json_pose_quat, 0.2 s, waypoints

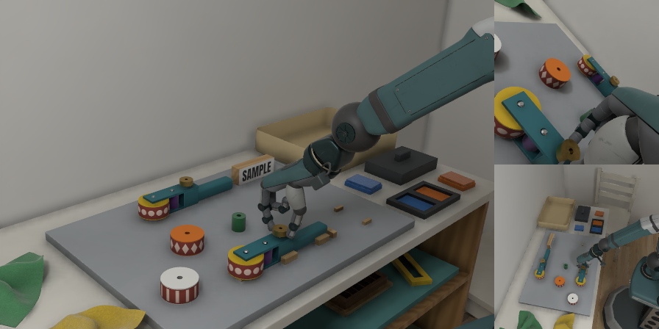R 447 193 895, 0 0 -100, 91 42 0, 12, tips 13 27 125, 16 65 125, 6 45 69. Camera -311 691 1400, 80 -45 -40, -47 -88 4
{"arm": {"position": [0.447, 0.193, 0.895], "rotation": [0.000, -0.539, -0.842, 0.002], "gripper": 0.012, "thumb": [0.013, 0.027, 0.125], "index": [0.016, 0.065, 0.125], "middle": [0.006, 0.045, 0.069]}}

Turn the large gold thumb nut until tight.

{"arm": {"position": [0.446, 0.193, 0.896], "thumb": [0.016, 0.026, 0.124], "index": [0.015, 0.067, 0.125]}}
